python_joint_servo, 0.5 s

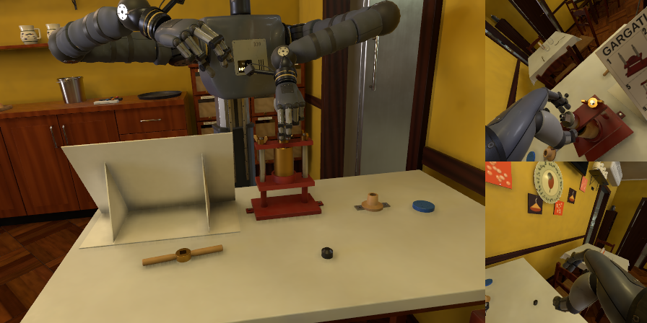R joints 110 81 -99 117 -83 35 -147, 526 -247 435, 21 54 -81, 93 15 34, 59, tips 15 10 124, 24 84 125, 6 84 125, -10 40 66, -22 39 60. L joints 98 18 -108 126 49 -73 97, 409 -35 234, 0 0 -100, -93 38 0, 41, tips 15 -20 124, 24 -76 126, 6 -76 125, -10 -40 66, -21 -39 59. Torso joints 739. Camera 1201 -457 465, -89 33 -33, 37 93 -6
right.servo_j([1.927, 1.418, -1.721, 2.050, -1.445, 0.619, -2.567])
right.gripper.move(0.059)
right.move_thumb(0.015, 0.010, 0.124)
right.move_index(0.024, 0.084, 0.125)
right.move_middle(0.006, 0.084, 0.125)
right.move_ring(-0.010, 0.040, 0.066)
right.move_little(-0.022, 0.039, 0.060)
left.servo_j([1.719, 0.311, -1.881, 2.201, 0.852, -1.282, 1.690])
left.gripper.move(0.041)
left.move_thumb(0.015, -0.020, 0.124)
left.move_index(0.024, -0.076, 0.126)
left.move_middle(0.006, -0.076, 0.125)
left.move_ring(-0.010, -0.040, 0.066)
left.move_little(-0.021, -0.039, 0.059)
torso.move(0.739)

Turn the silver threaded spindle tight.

right.servo_j([1.927, 1.419, -1.721, 2.052, -1.447, 0.619, -2.565])
right.move_thumb(0.015, 0.009, 0.124)
right.move_ring(-0.010, 0.041, 0.066)
right.move_little(-0.021, 0.039, 0.059)
left.servo_j([1.646, 0.058, -1.795, 2.013, 1.101, -1.809, 2.380])
left.gripper.move(0.032)
left.move_thumb(0.015, -0.023, 0.125)
left.move_index(0.024, -0.070, 0.125)
left.move_middle(0.007, -0.070, 0.126)
left.move_little(-0.021, -0.039, 0.060)
